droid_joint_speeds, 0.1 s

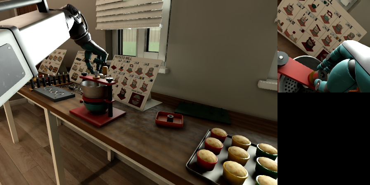R joints -32 111 181 -24 -82 40, 686 327 217, 1 1 -100, 98 -18 0, 16, tips 15 29 122, 23 59 122, 6 61 123, -8 29 71, -16 29 62. Torso joints 545. Base. Camera 229 -182 331, 81 49 -30, 53 -85 4

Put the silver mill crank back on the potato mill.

[0.00, -0.06, -0.015, 0.00, 0.05, 0.03, 0.98, 0.000, 0.000, 0.000, 0.000, 0.000, 0.000, 0.000, 0.000, 0.000, 0.000, 0.000, 0.000, 0.000, 0.000, 0.000, 0.000, 0.000, 0.000, 0.00]
